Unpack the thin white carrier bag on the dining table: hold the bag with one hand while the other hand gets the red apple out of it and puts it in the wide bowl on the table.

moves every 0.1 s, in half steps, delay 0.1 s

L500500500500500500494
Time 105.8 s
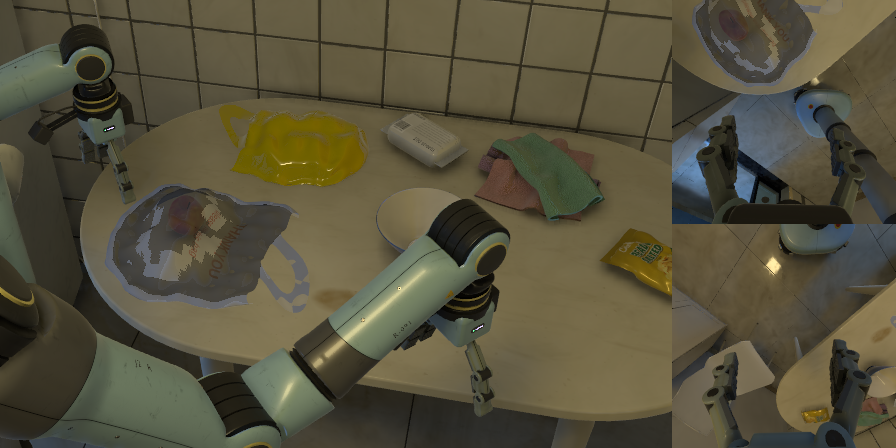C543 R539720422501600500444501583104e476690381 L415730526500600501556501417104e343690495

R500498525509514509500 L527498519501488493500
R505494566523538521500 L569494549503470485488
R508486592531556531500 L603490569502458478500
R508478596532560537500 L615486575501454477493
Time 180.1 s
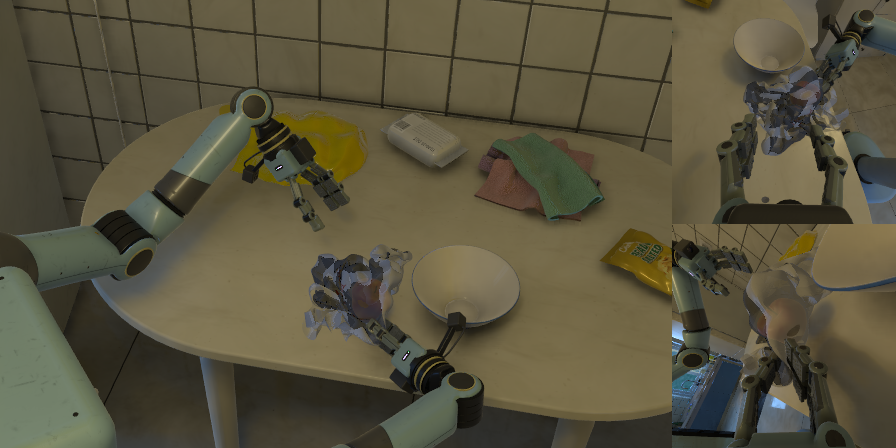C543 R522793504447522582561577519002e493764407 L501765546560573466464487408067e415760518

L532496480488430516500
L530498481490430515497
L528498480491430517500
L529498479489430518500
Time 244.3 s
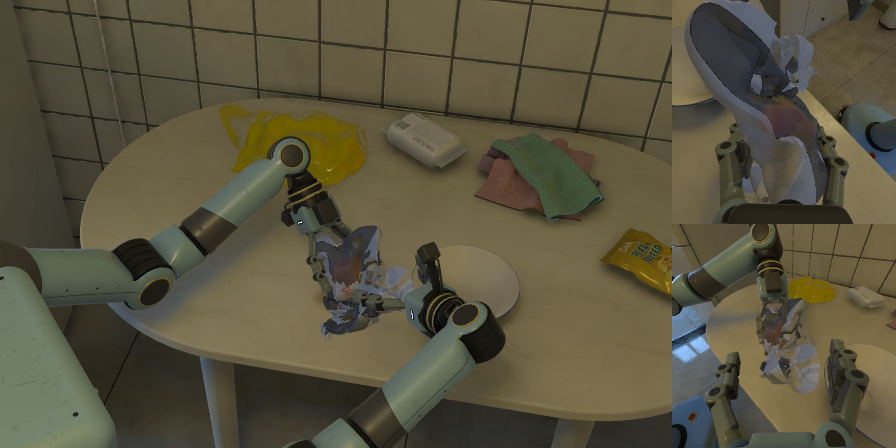C543 R525763503451538579585500553100e493761409 L508782525545572447423500436070e424765507

hold
L500498500
hold
hold
hold
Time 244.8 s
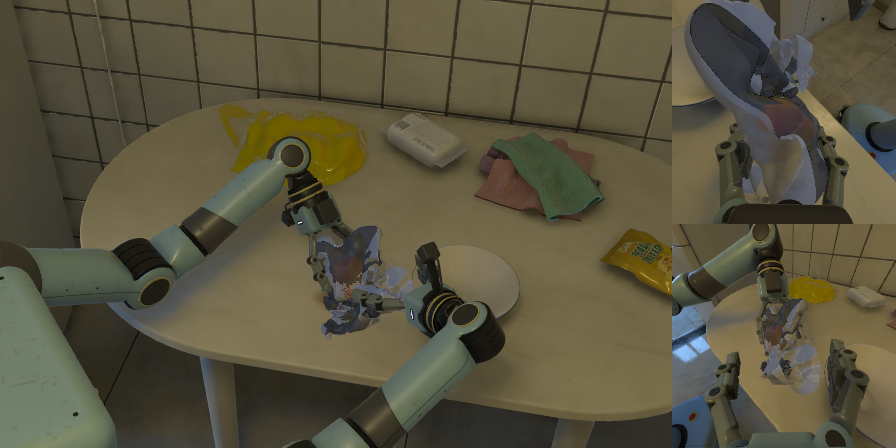C543 R525763503451538579585500553100e493761409 L508782525545572447423500436070e424765507

hold
hold
hold
hold
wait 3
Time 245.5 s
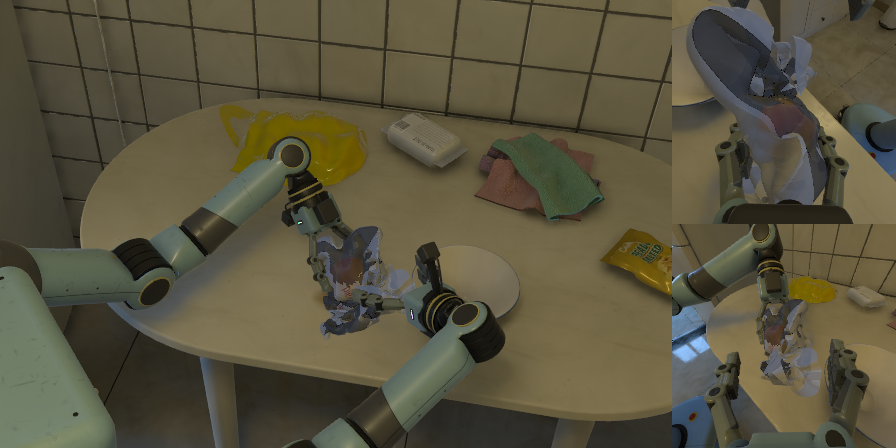C543 R525763503451538579585500553100e493761409 L508782525545572447423500436070e424765507

hold
hold
hold
hold
hold
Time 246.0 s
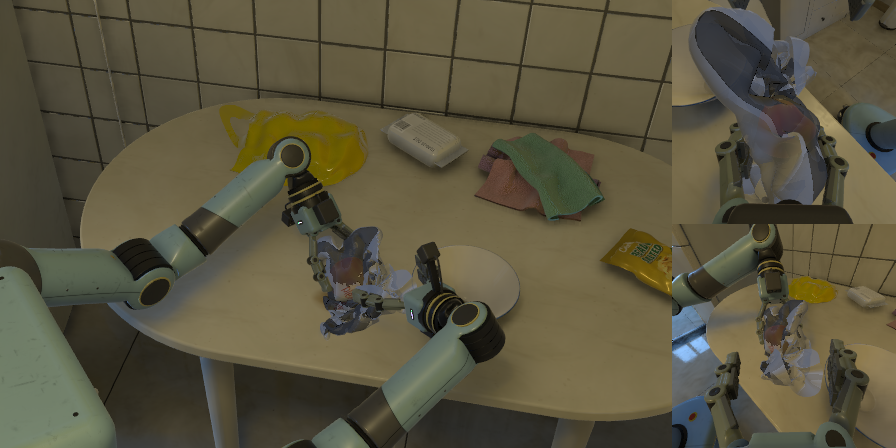C543 R525763503451538579585500553100e493761409 L508782525545572447423500436070e424765507

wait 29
R499500498 L488500507
R499502498503498501500 L477500515
R501512497506498503500 L469500522
R503522496511500508500 L470500524
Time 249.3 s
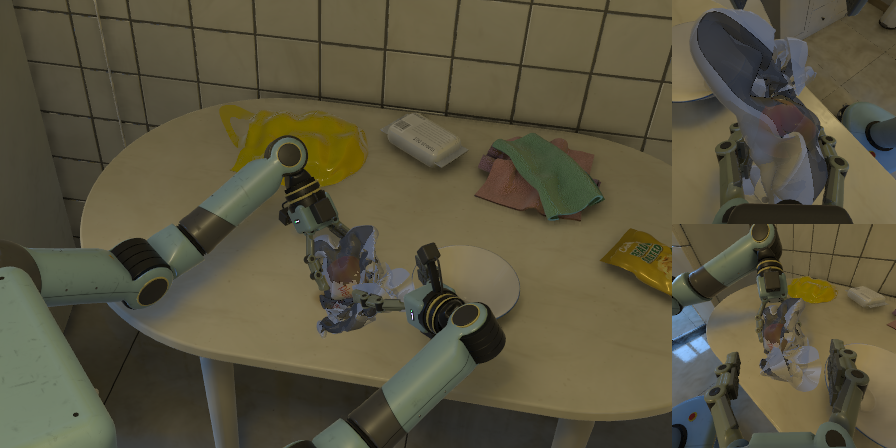C543 R525763503451537579585500553100e494761409 L506782526545572447423500436070e422766508

R504532495515502510500 L472502520
R504536495518502511500 L472502520
R499534503 L472500520
R493530508504500503500 L472500520
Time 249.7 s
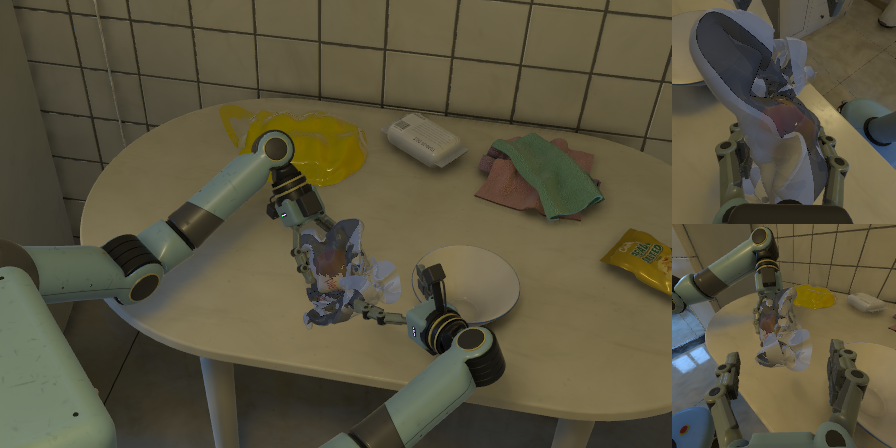C543 R526769502449526582585500553101e494764406 L500783531545572447423500436070e418767511

R493516508 L482500512
R497506502
hold
L500498500
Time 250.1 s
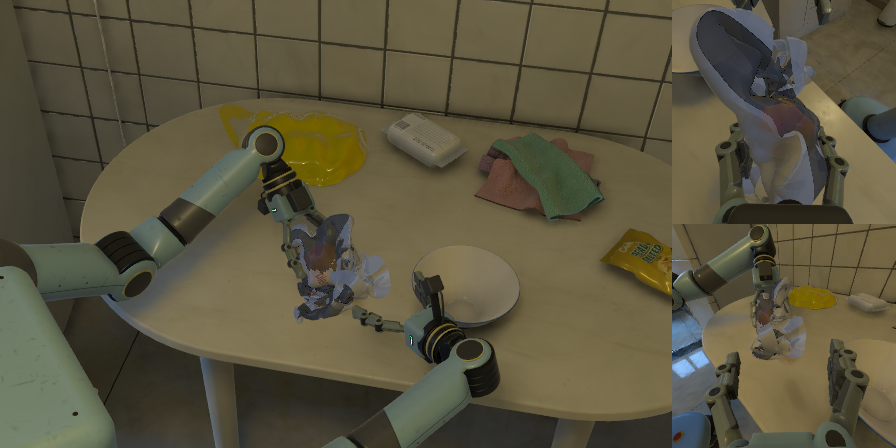C543 R525773504449524582585500553101e493764406 L497783534545572447423500436070e415767513

L498498501
hold
hold
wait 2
R495498516500500500486
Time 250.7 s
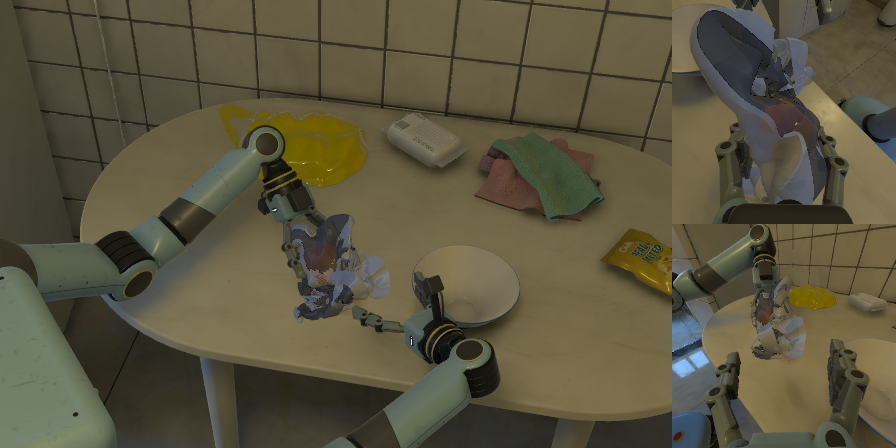C543 R525773504449524582585500553101e493764406 L497783534545572447423500436070e415767513

R489498534500500500473
R486498545
R485500543500500500485
R485502538
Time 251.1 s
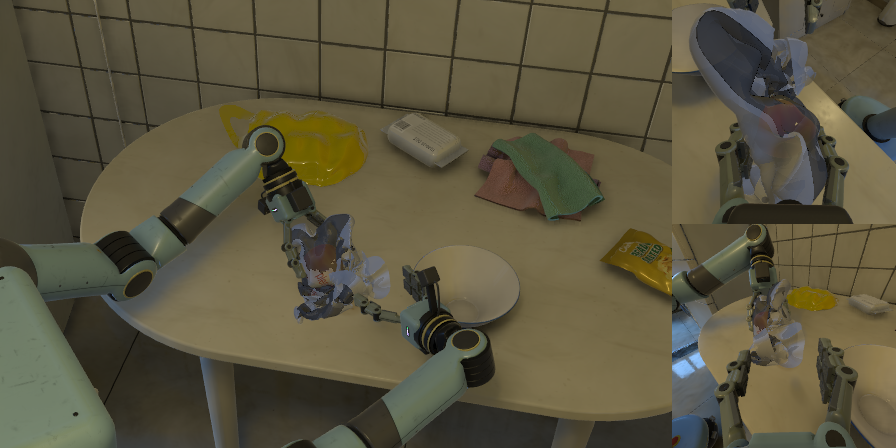C543 R524773509448524582585500553075e493760410 L497783534545572447423500436070e415767513

R483506535499500498497
R481506531
R483506528
R488504516
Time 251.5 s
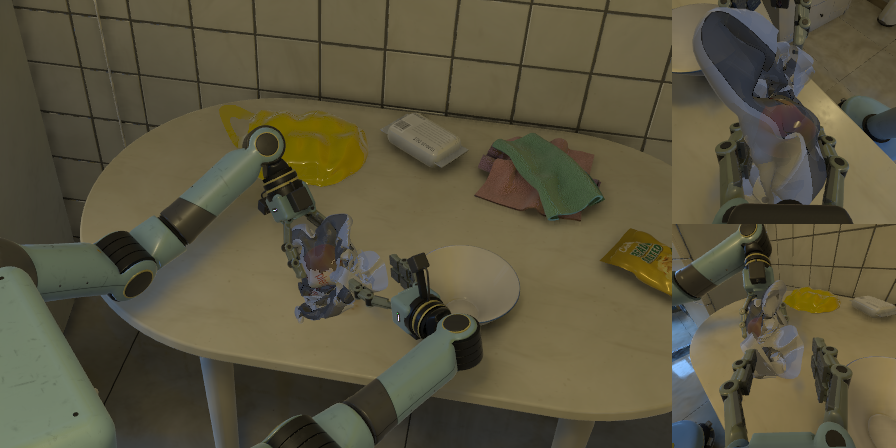C543 R520774517448524582584500554069e493754414 L497783534545572447423500436070e415767513

hold
hold
R500500500500500500483
R500500500
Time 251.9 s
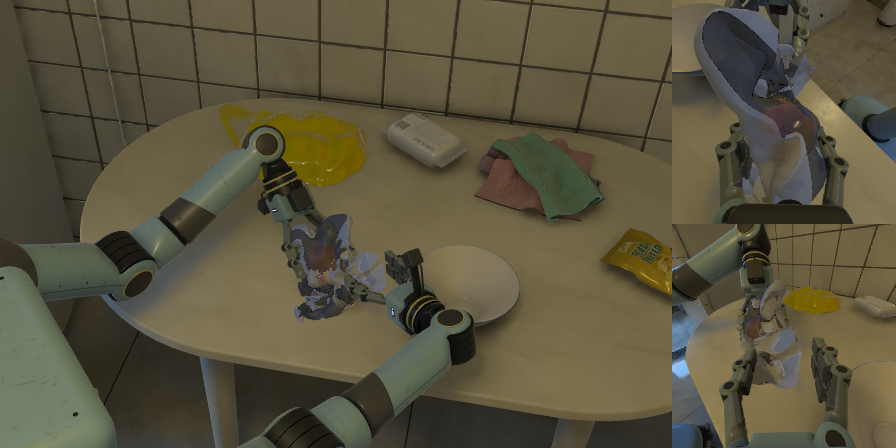C543 R519775519448525582585500553069e493753416 L497783534545572447423500436070e415767513

hold
hold
hold
hold
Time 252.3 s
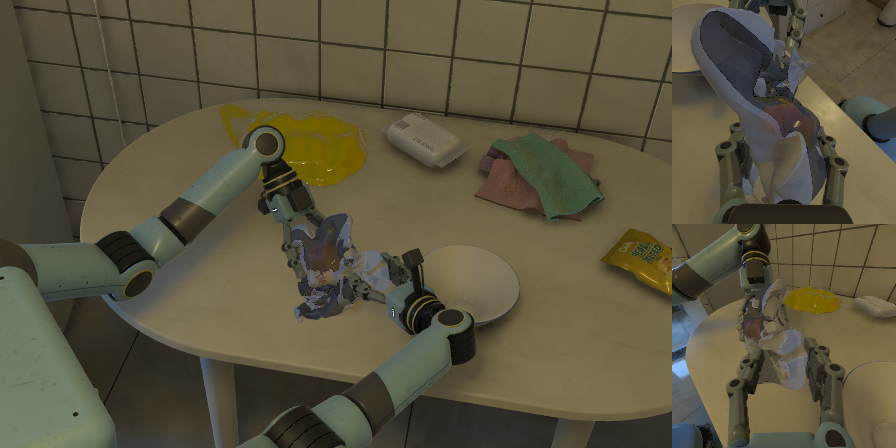C543 R519775519448525582585500553052e493752416 L497783534545572447423500436070e415767513

R499498498500500500490
R499498498500500500490
R499498498500500500490
hold
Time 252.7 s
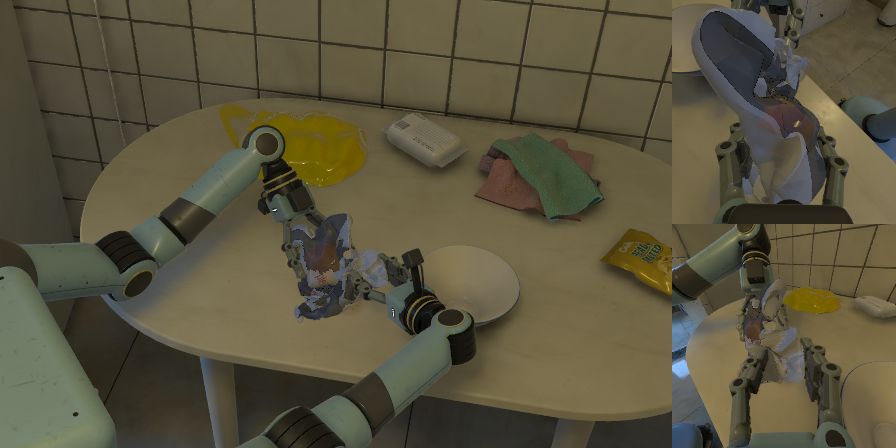C543 R519775519448525582585500553042e493752416 L497783534545572447423500436069e415767513

R500500500500500500497
hold
R499498498
hold
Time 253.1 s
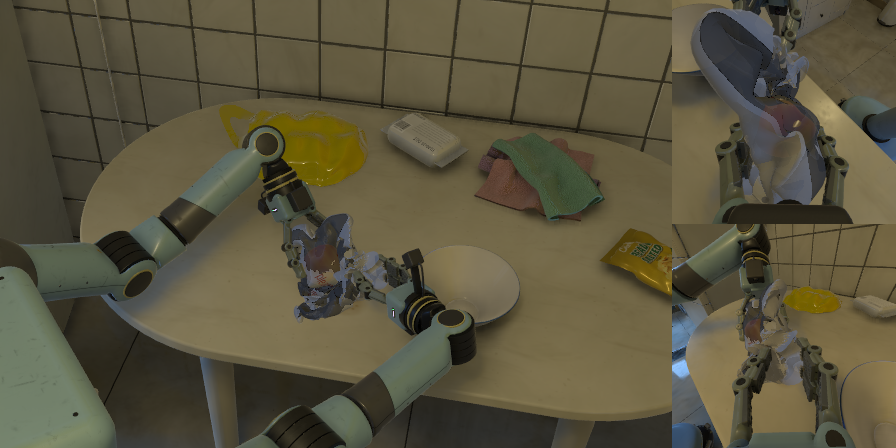C543 R519775519448525582585500553034e493752416 L497783534545572447423500436069e415767513

hold
hold
hold
hold
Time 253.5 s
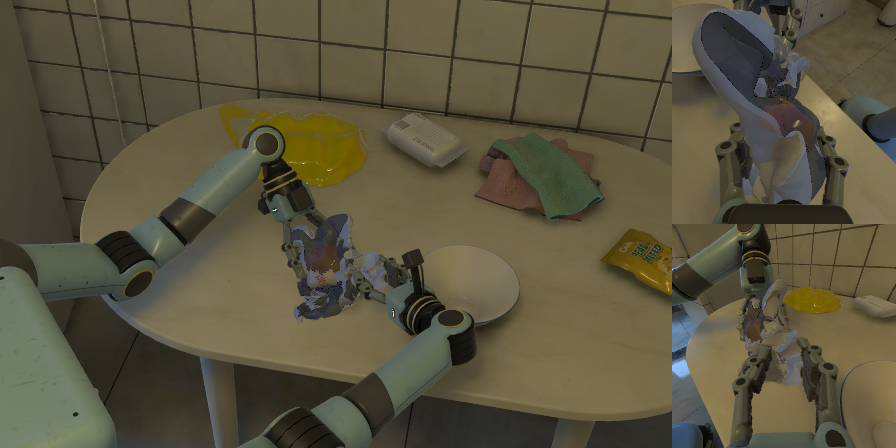C543 R519775519448525582585500553034e493753415 L497783534545572447423500436069e415767513

hold
hold
hold
hold
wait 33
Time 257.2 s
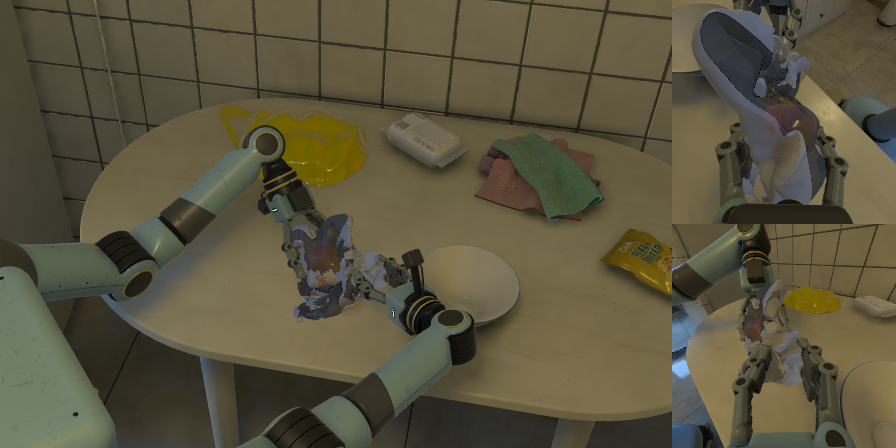C543 R519775519448525582585500553034e493753415 L497783534545572447423500436069e415767513

hold
R500498500502500499490
R500498500502500499490
R500498500500500500490
R499500498500500500490
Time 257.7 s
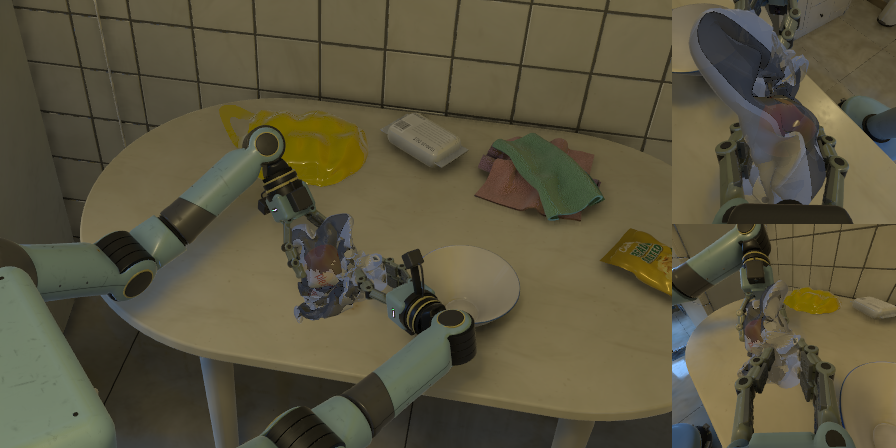C543 R519775519448524582585500553024e493752416 L497783534545572447423500436069e415767513

hold
hold
hold
R498498501500500500492
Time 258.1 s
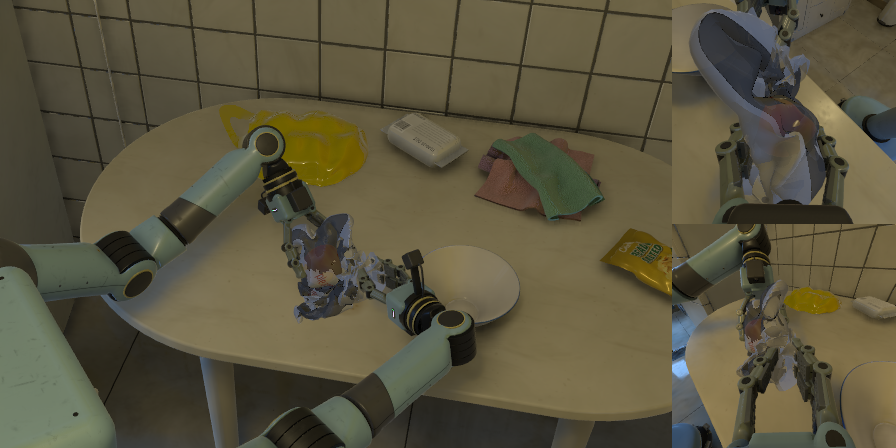C543 R519775519448524582585500553016e493753415 L497783534545572447423500436069e415767513

R498498501500500500492
R499498498500500500495
hold
hold
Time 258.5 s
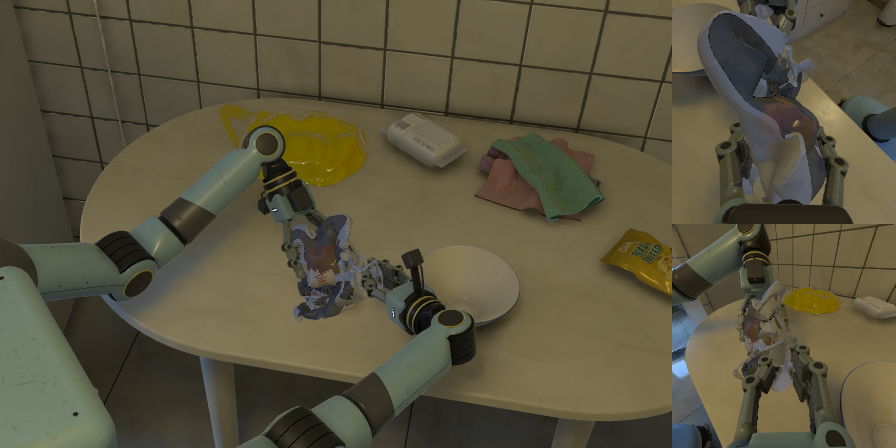C543 R519775519448524582585500553002e493752416 L497783534545572447423500436069e415767513

hold
hold
hold
hold
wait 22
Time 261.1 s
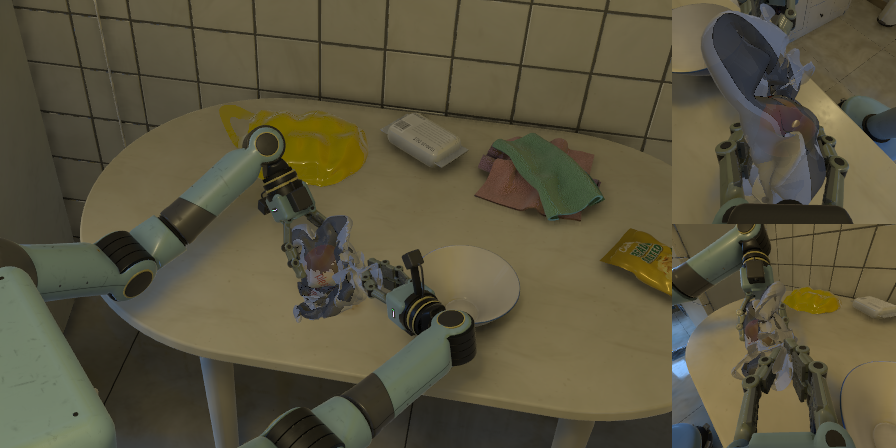C543 R519775519448524582585500553002e493753415 L497783534545572447423500436069e415767513

hold
hold
hold
hold
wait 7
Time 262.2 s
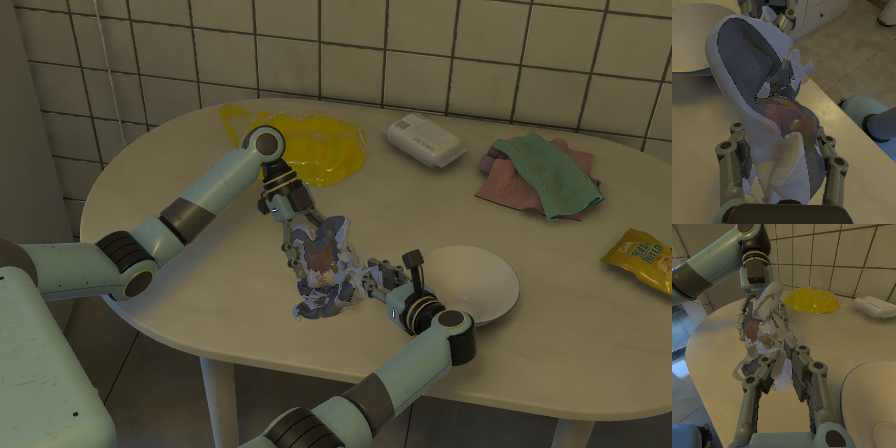C543 R519775519448524582585500553002e493753415 L497783534545572447423500436069e415767513

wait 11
R504498491
R508498482
R511498475
R510498476
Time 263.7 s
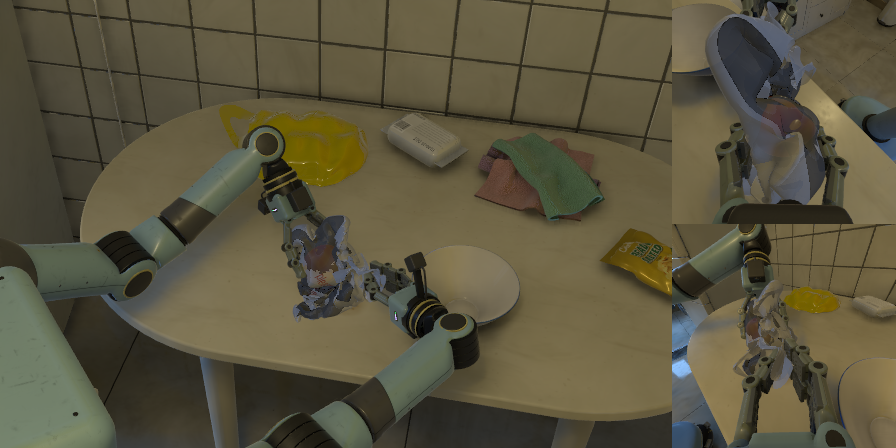C543 R520775517448524582585500553002e493754414 L497783534545572447423500436069e415767513

R510500476
R511500475
R511500475
R509496479
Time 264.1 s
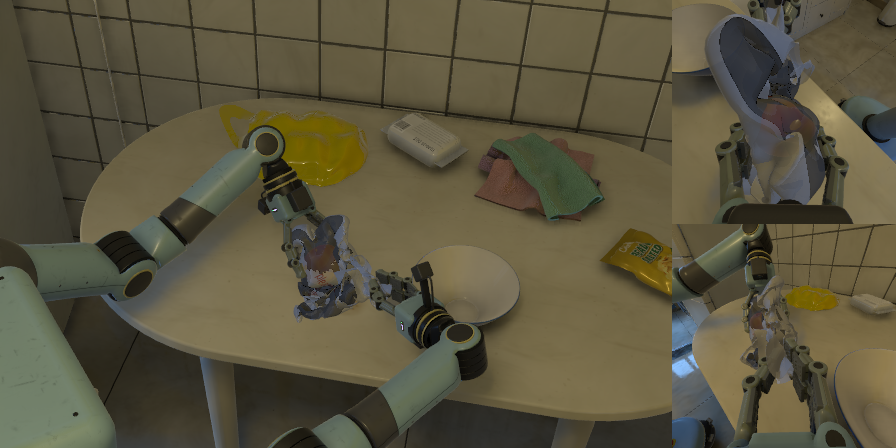C543 R523775512448524582585500553002e493758411 L497783534545572447423500436069e415767513

R506498485
hold
hold
hold
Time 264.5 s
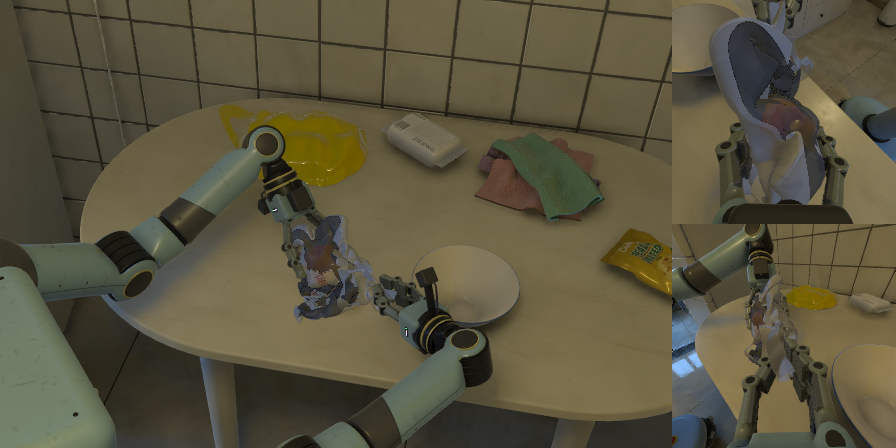C543 R524775510448524582585500553002e493760410 L497783534545572447423500436069e415767513

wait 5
R499498498
R506498490
R510498481
R515498473
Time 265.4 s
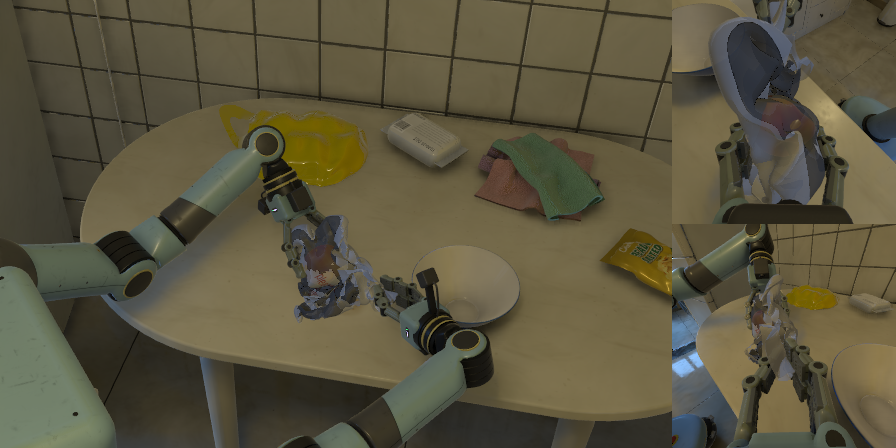C543 R524775508448524582585500553002e494760409 L497783534545572447423500436069e415767513

R513496474
R514496476
R512496477
R509498483
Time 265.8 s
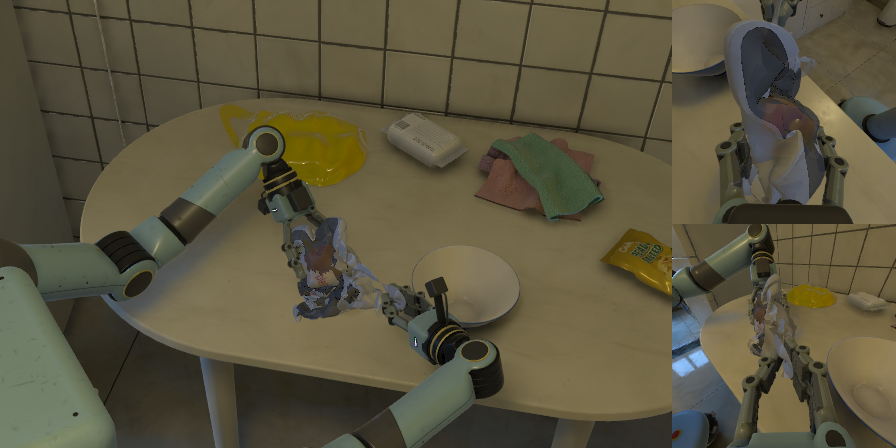C543 R527774503448524582585500553002e495762406 L497783534545572447423500436069e415767513

hold
hold
hold
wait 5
R505498493
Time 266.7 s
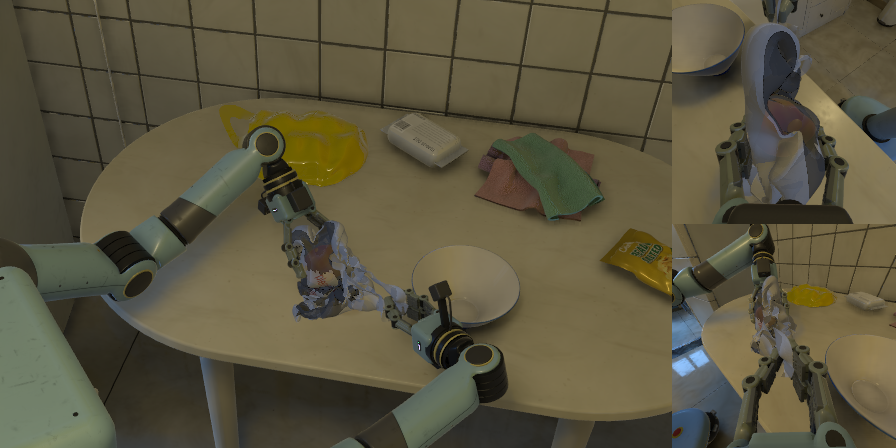C543 R528774502448524582585500553002e495762405 L497783534545572447423500436069e415767513

R509498488
R514496483
R512496484
R512496484
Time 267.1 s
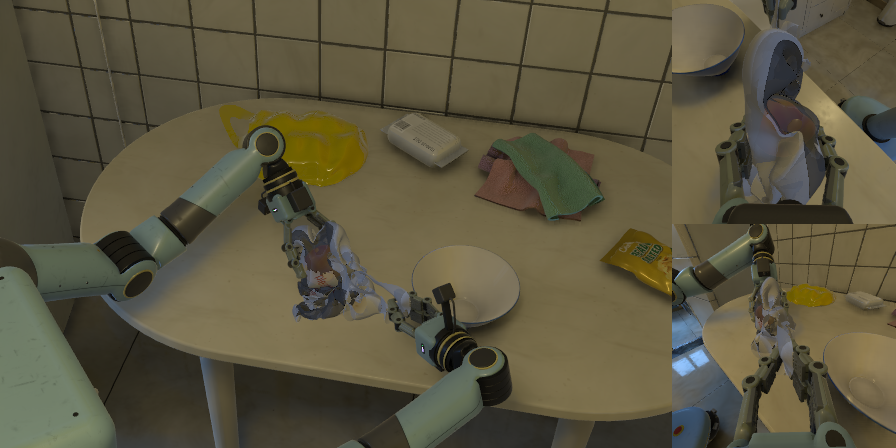C543 R530774500448524582585500553002e496762404 L497783534545572447423500436069e415767513

R512498484
R509498488
L497498502500498500500
R503498496 L497498502
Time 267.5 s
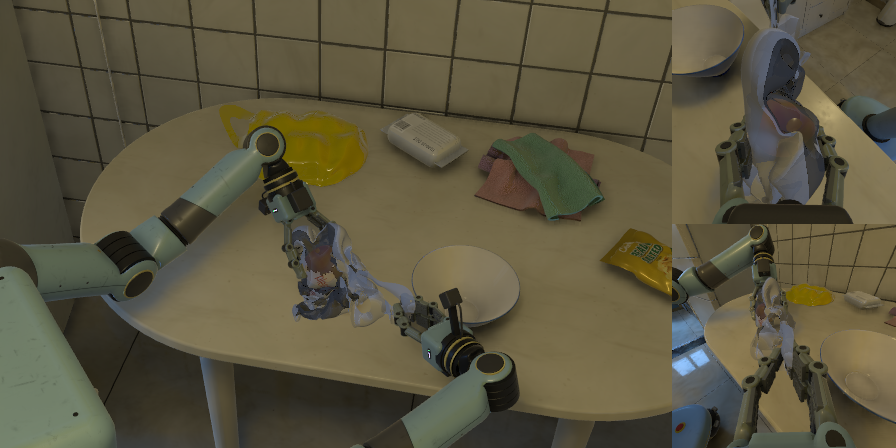C543 R532774498448524582585500553002e498762403 L497783533544572447423500436069e415767513

hold
hold
hold
hold
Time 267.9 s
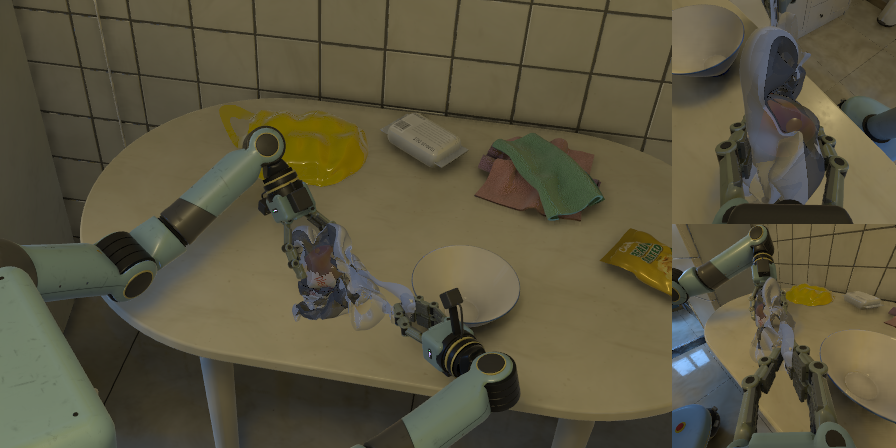C543 R532774498448524582584500554002e498762403 L497783533545572447423500436069e415767513

hold
hold
hold
hold
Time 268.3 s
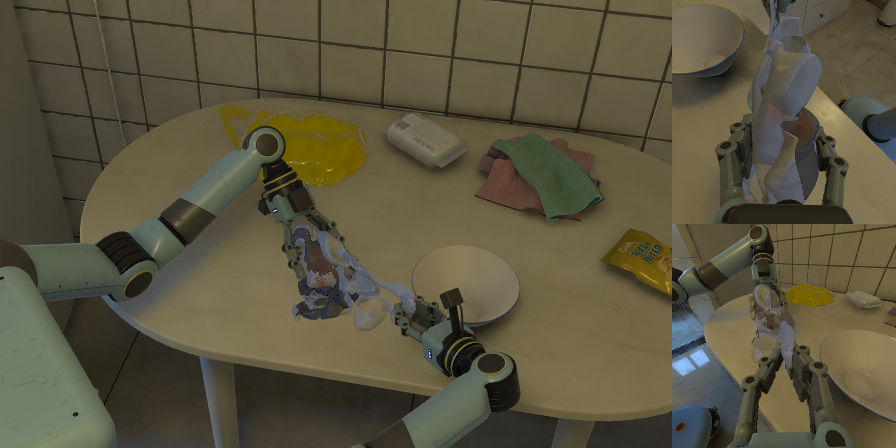C543 R532774498448524582584500554002e498762403 L497783533545572447423500436069e415767513

R503494501500504500500 L499498498506510490500
R504488507500506500500 L502498495513522482500
R503484510499506498500 L502498492516528475500
R503484510497506499500 L504498491516530475500
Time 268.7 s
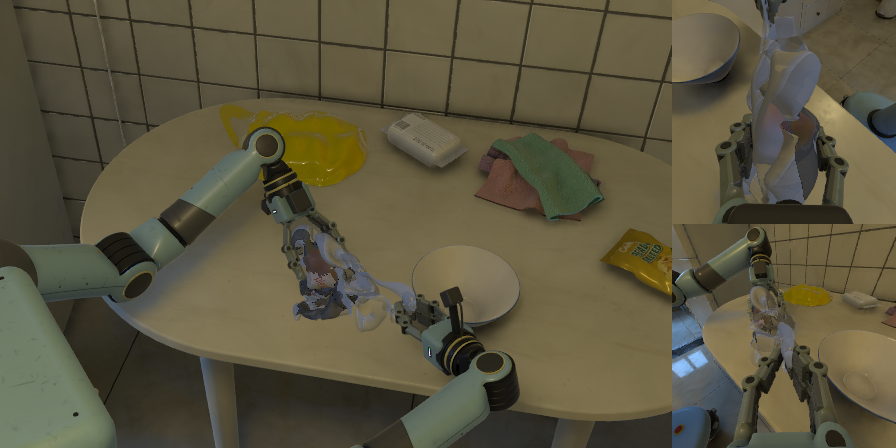C543 R532773499450524583586500552002e497763403 L497783533545571446419508442069e415767512

R501484511498506501500 L504498491516530475500
R502484512500506500500 L506496490516528475500
R502484512499506498500 L506498490516528475500
R500484512499506498500 L505498488516528475500
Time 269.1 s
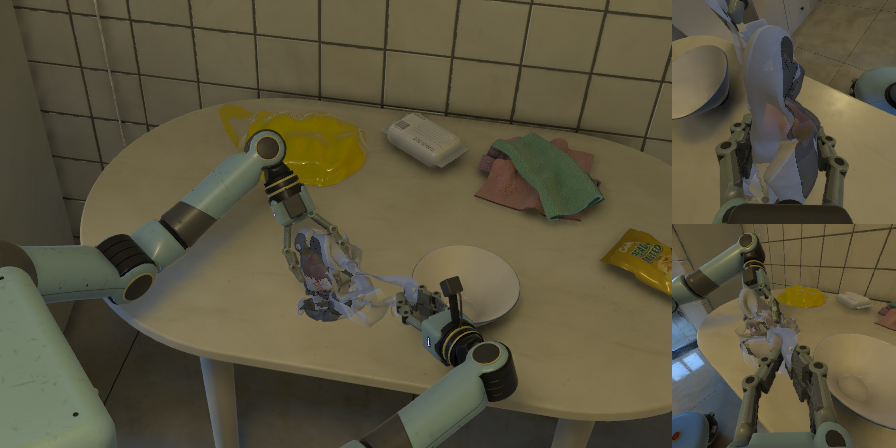C543 R533770501453525585588500548002e497762404 L498783531546570445412528462069e415768512

R500484512500506500500 L503498489516530475500
R501486511500506500500 L503498489516530475500
R504484511499506498500 L504498491517528477490
R501484511 L506498490517528477500
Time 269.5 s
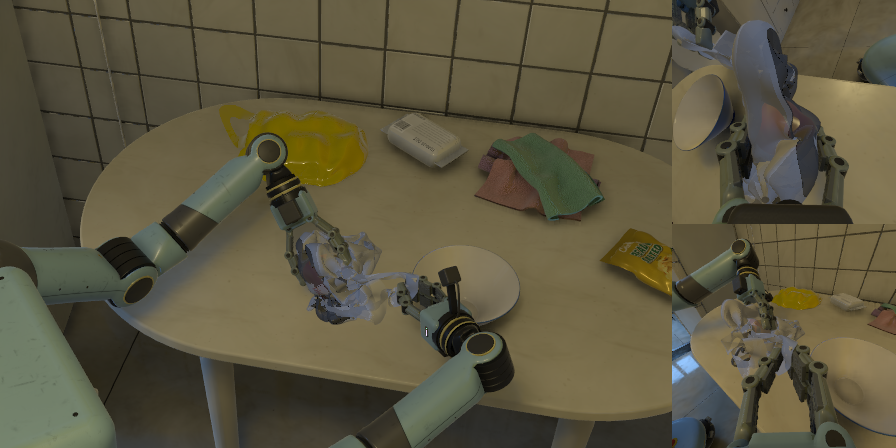C543 R533767503457526586590500545002e496762405 L499783529546568443413547485069e416768511

R501484511499504498500 L503498489516530475500
R501486511498506501500 L504498491514528476500
L502498495510518485500
R499496503500502500500
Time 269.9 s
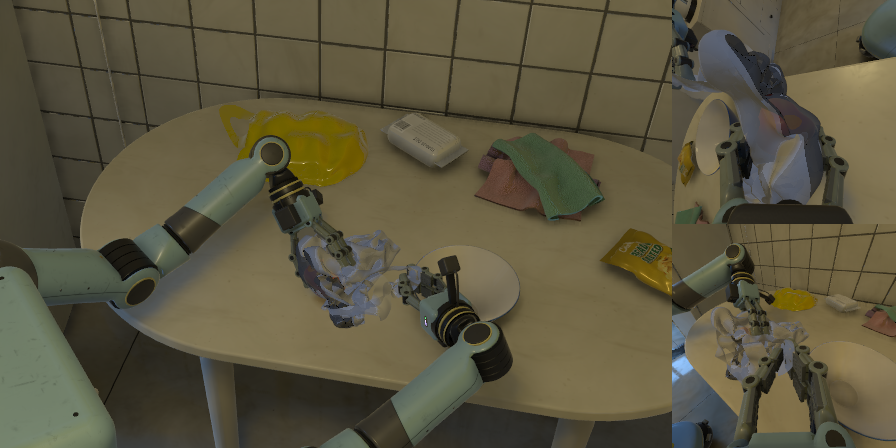C543 R534764506460527587591500542002e495761407 L500783527546567441421561508069e417768510

R500498500
hold
hold
hold
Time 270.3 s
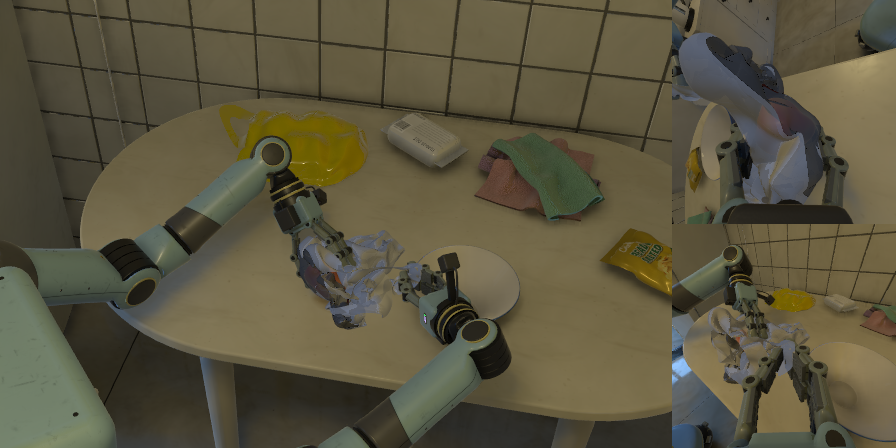C543 R534764506461528588591500541002e495761407 L500783527546567441423563512069e417768510

hold
hold
hold
hold
hold
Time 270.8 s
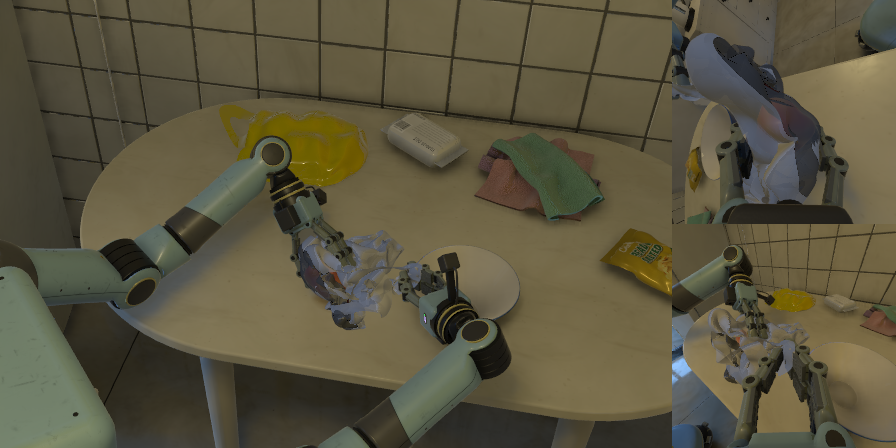C543 R534764506461527588591500541002e495761407 L500783527546567441423563512069e417768510

R503496496 L494498501
R508494493 L491498505
R511492491 L490498506
R511494491 L490498506
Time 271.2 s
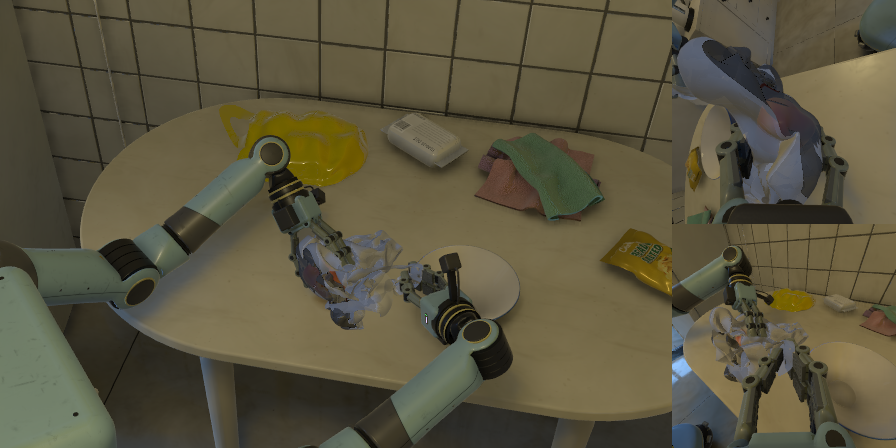C543 R535763506461528588591500541002e496761406 L500783527546567441423563512069e416769510

R509494492 L489498504
R509494492 L489498504
hold
hold
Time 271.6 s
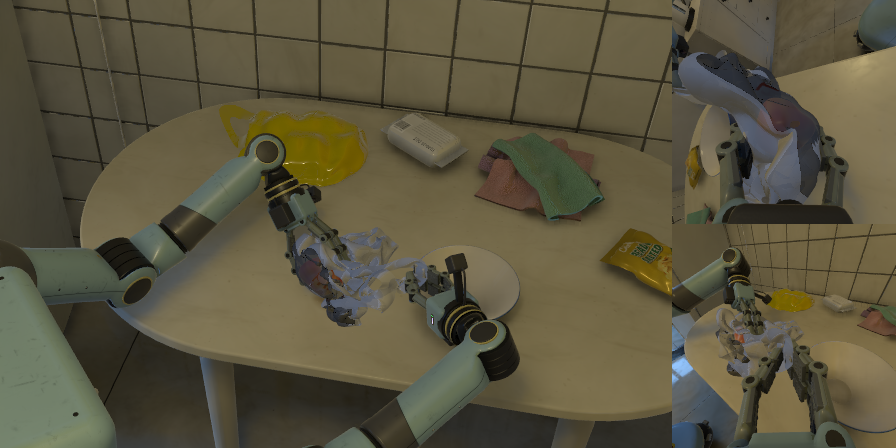C543 R537762505461527588591500541002e497760406 L498783528546567441423563512069e415769511

hold
hold
hold
hold
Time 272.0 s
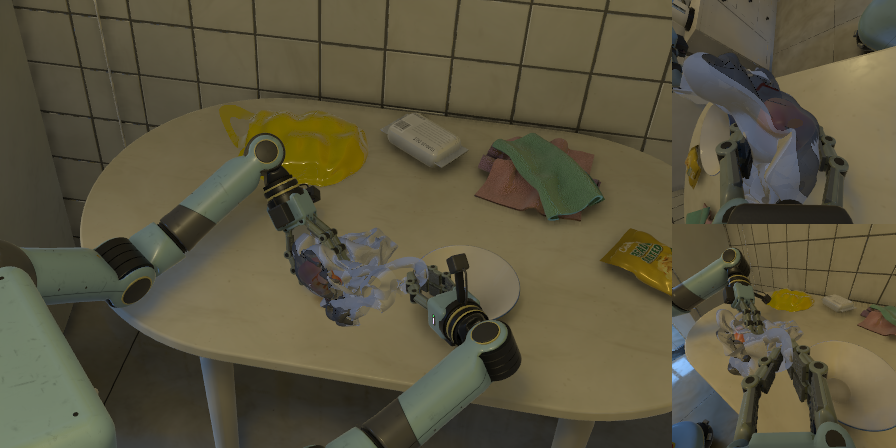C543 R537762504460528588591500541003e497760406 L498783529546567441423563511069e415769511

hold
hold
hold
R505496497 L494498501
R509494495 L491498505
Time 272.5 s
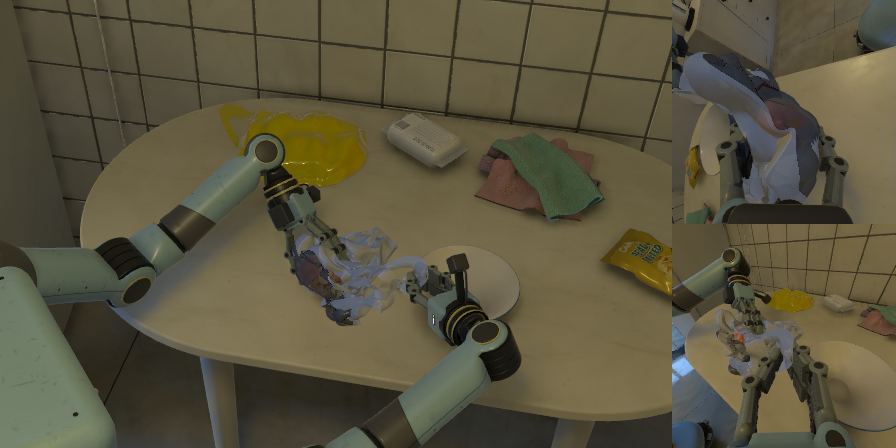C543 R537762504460528588591500541003e497760406 L498783529546567441423563511069e415769511

R510494494 L490500506
R508494493 L489500504
hold
hold
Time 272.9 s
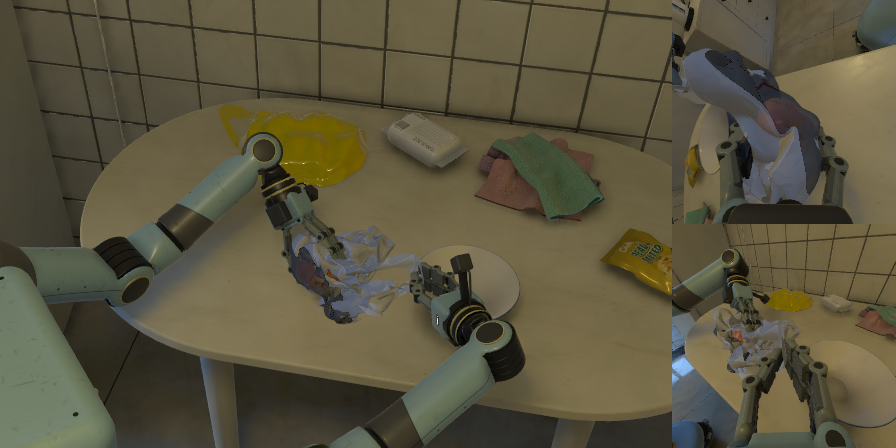C543 R538761504461528588591500541002e498759405 L496783529546567441423563512069e413769512

R502498499
hold
hold
hold
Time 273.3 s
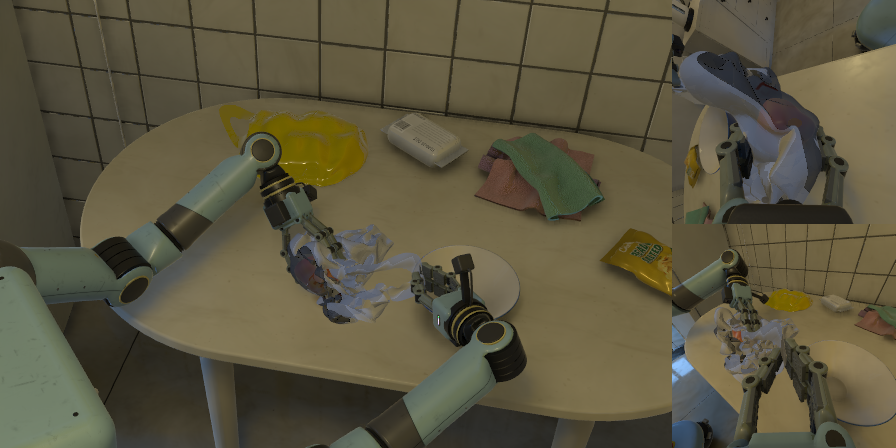C543 R539761503461528588591500541002e499759405 L496783529546567441423563512069e413769512

hold
hold
hold
hold
